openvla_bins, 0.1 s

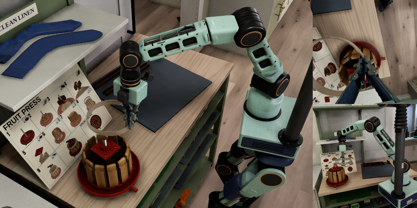R -91 66 1210, -5 76 65, 85 38 -38, 2. Base. Camera 1108, 0 -73 -68

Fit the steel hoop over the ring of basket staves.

125 143 120 130 127 120 0 128 128 128
